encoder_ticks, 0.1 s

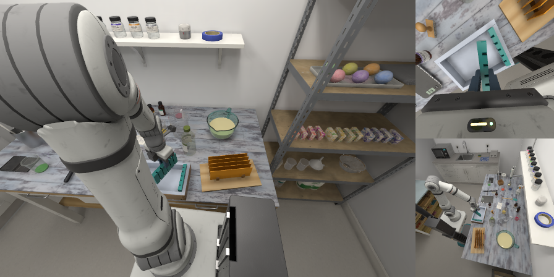R joints 70 3 142 -1 35 46, 162 -287 188, -1 0 -100, -91 42 1, 17. Torso joints 605. Base. Head -84 47. Camera -68 70 757, 7 -68 -73, -99 -11 0
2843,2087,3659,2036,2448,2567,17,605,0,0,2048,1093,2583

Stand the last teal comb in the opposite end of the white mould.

2747,2129,3627,2045,2436,2547,0,605,0,0,2048,1093,2583
